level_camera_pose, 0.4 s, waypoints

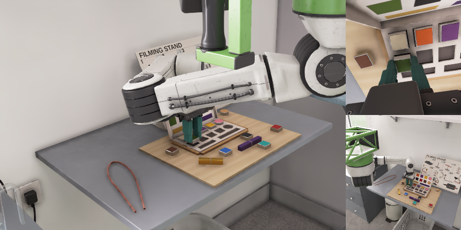R 34 565 1168, -1 100 0, 73 0 68, 28. Base. Camera 609, -2 39 92, 100 5 0
R508641542499600500573500568028 B500500500

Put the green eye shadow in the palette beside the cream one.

R508643542500600500573500568024
